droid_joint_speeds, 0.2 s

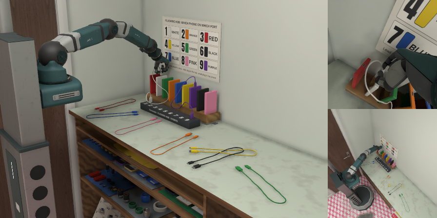R joints -19 72 44 21 24, 814 292 176, 5 27 -96, 100 1 5, 2, tips 19 34 106, 19 57 108, 7 45 63. Torso joints 741. Base. Camera -550 -1573 732, 56 76 -32, 80 -60 -1

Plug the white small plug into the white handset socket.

[0.02, -0.02, 0.03, -0.01, -0.02, 1.00, 0.000, 0.000, 0.000, 0.000, 0.000, 0.000, 0.000, 0.000, 0.000, 0.000, 0.000, 0.000, 0.00]
